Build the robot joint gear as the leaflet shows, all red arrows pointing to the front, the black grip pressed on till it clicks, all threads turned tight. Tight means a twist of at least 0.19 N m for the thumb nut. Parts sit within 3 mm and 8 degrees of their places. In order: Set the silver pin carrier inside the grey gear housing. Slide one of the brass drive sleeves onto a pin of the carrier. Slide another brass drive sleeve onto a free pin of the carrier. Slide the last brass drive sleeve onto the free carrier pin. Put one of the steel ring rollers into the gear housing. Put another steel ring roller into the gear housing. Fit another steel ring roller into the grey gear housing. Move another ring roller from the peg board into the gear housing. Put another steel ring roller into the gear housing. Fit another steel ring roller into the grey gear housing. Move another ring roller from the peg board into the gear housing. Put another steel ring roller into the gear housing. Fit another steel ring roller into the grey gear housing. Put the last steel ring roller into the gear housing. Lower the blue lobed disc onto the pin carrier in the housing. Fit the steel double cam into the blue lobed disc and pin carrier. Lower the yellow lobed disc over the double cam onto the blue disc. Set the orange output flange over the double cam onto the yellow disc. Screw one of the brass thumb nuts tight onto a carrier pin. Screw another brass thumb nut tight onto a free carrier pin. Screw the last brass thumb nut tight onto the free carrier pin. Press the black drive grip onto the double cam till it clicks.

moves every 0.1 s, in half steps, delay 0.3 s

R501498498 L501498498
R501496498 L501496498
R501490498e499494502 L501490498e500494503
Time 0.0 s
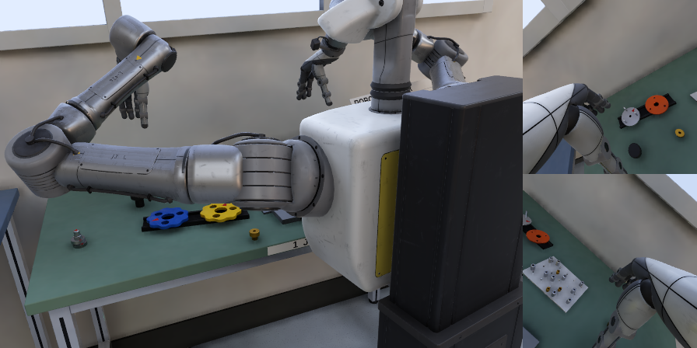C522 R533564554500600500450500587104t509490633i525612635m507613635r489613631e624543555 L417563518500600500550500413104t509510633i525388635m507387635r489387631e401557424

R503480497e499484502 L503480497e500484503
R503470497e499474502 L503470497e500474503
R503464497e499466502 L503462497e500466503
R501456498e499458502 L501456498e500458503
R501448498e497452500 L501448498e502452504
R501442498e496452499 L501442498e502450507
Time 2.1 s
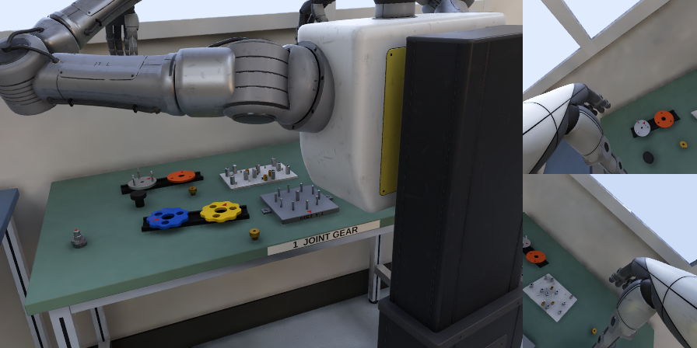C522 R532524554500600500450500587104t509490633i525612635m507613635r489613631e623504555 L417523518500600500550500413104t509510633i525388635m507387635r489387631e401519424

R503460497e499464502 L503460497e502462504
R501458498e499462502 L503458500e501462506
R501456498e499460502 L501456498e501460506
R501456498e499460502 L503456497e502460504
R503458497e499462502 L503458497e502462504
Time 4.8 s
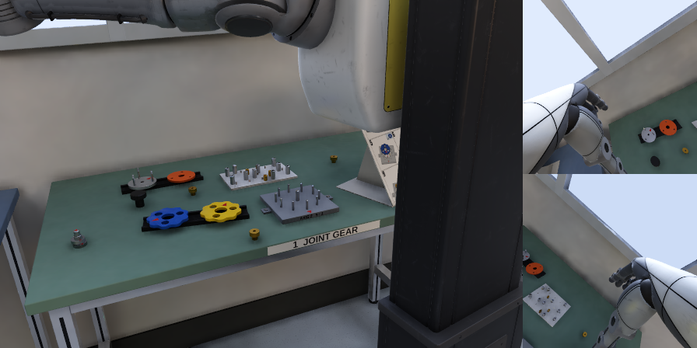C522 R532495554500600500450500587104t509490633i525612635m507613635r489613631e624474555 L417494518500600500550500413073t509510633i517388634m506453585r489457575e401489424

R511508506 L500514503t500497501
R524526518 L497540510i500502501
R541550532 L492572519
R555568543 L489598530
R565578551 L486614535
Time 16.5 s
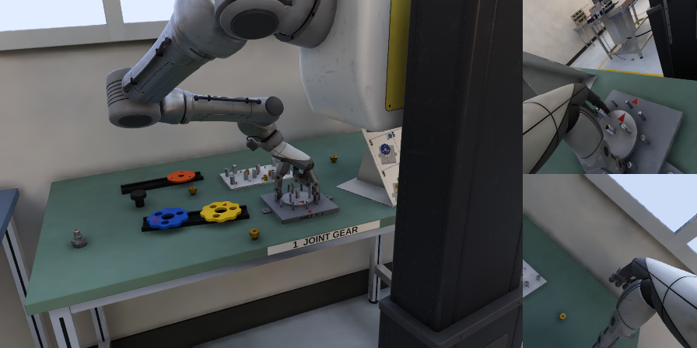C522 R566538582500600500450500587104t509490633i525612635m507613635r489613631e663486535 L517619509500600497401500515057t510500634i517400636m507452568r489453561e432539461

L498480499t499504500i499495500m500502508r501503507
L498454499m500501508r501503507
L488426493503494500500m500500506r500501506
L467410483504486501500
L436418473503470500500
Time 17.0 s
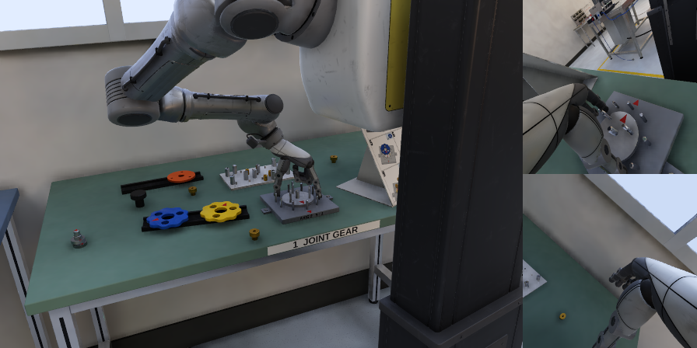C522 R566538582500600500450500587104t509490633i525612635m507613635r489613631e663486535 L517616509500600497401500515066t509505634i516392635m507453575r489456566e432538461

L406446464503454500500m500500501r500500501e419460400
L385472457501446498500
L378482453501442498500
L379482455500440500500
L380482453500440500500
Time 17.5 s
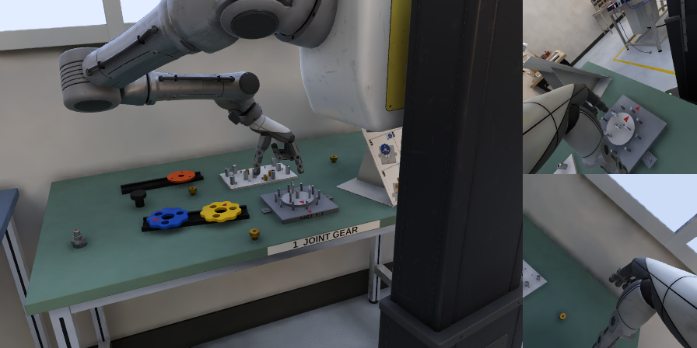C522 R566538582500600500450500587104t509490633i525612635m507613635r489613631e663486535 L501598504500600500401500489066t509505634i516393635m507453580r489457571e417528449

L381482456500442500500
L378482456500442500500
L379482455500442500500
L379482455500442500500
L379482455499440502500
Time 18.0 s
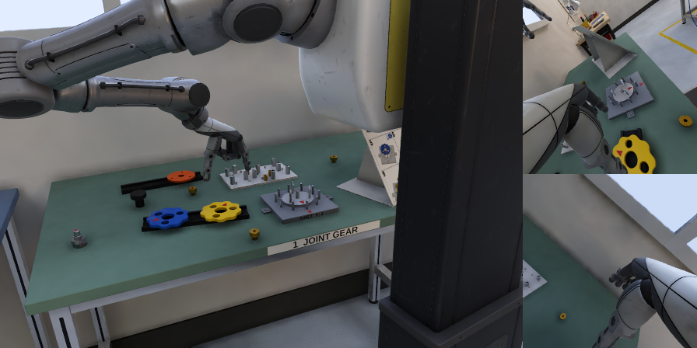C522 R566538582500600500450500587104t509490633i525612635m507613635r489613631e663486535 L470593493500600501420501440066t509505634i516393635m507453580r489457571e403520412

L381482456499440502500
L381484456499442502500
L382482457500442500500
L382482457502442501500
L385482457500442503500
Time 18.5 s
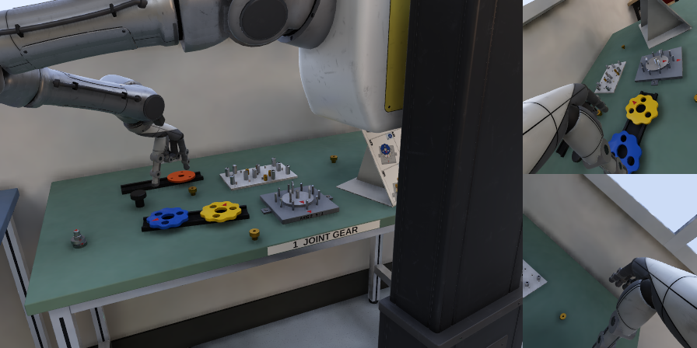C522 R566538582500600500450500587104t509490633i525612635m507613635r489613631e663487535 L438588482501600500462500408066t509505634i516393635m507453580r489457571e403508383

L397484462499450502500
L419488469500460500500
L448492481500474503500
hold
L497498497
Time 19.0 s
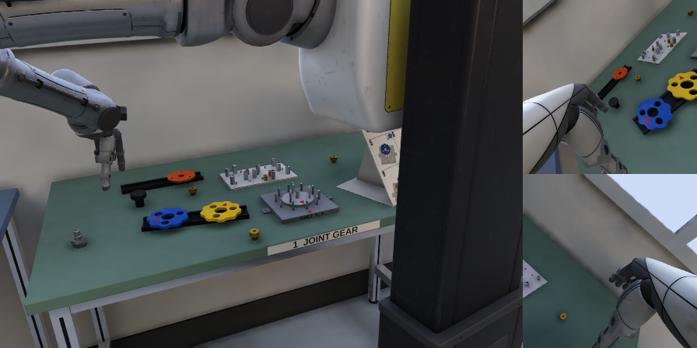C522 R566538581500600500450500587104t509490633i525612635m507613635r489613631e663487535 L409584473501600500509500400066t509505634i516393635m507453580r489457571e407497368

hold
L501498498500500500500
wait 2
B497497497
B488490489
B476480478
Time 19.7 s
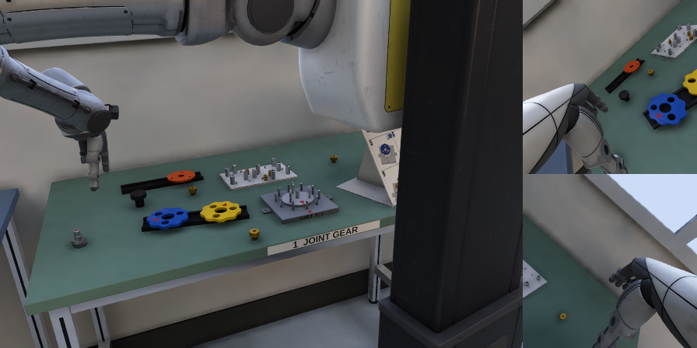C522 R566538582500600500450500587104t509490633i525612635m507613635r489613631e663487535 L404583471500600500518500402066t509505634i516393635m507453580r489457571e408496366

L514492496 B465471468
B458466463
B457465462
B462469466
B471476474
